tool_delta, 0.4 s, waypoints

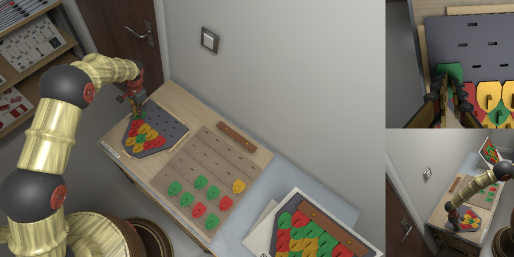R -245 990 594, -9 99 -11, 76 0 -65, 7. Base. Camera 1042, 2 89 46, 100 -2 0

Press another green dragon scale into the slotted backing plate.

R500501509500498501493 B500500500
